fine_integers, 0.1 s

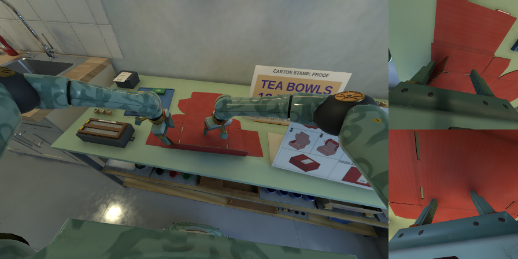R 566 -50 17, 21 9 -97, -41 91 0, 80. L 504 159 43, 11 -21 -97, 99 -2 11, 85. Base. Head 6 52. Camera 150 8 540, 62 6 -78, 10 -100 0
56571,-5028,1664,-6070,28454,703,8015,50428,15926,4271,20961,20258,-966,8537,0,0,0,997,9011

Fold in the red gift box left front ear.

56313,-5065,418,-6140,28557,686,8013,52443,13013,3726,20893,20887,-1747,8505,0,4,-1,977,9014
